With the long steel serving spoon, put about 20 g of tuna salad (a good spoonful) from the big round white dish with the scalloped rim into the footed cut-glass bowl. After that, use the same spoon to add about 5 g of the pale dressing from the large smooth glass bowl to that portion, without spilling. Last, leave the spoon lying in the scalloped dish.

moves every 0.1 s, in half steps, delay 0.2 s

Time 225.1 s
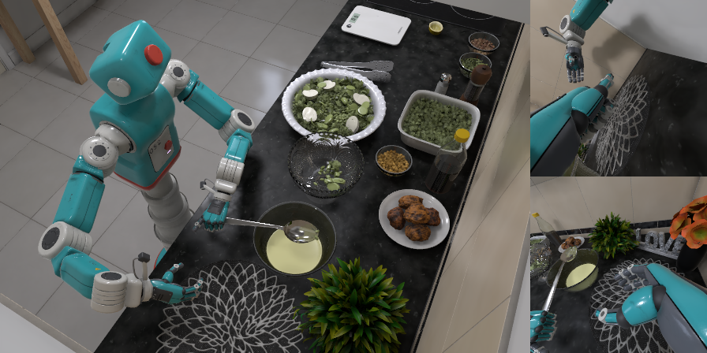C554 R452707339541550576578523442041t510506582i514556582m503556582r492556581l482558572e384703356 L456739378490589455536545582000t536434551i516469537m503470536r491472532l480472531e469730459

hold
hold
hold
hold
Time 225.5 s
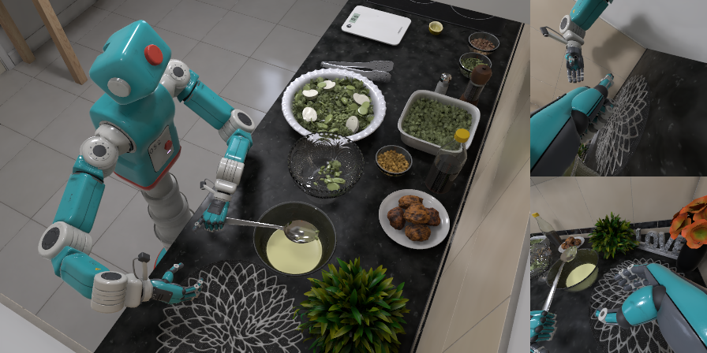C554 R452707339541550576578523442041t510506582i514556582m503556582r492556581l482558572e384703356 L456739378490589455536545582000t536434551i516469537m503470536r491472532l480472531e469730459

hold
hold
hold
hold
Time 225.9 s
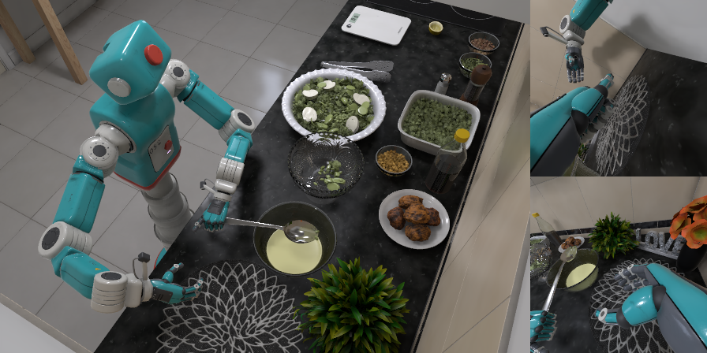C554 R452707339541550576578523442041t510506582i514556582m503556582r492556581l482558572e384703356 L456739378490589455536545582000t536434551i516469537m503470536r491472532l480472531e469730459

hold
hold
hold
hold
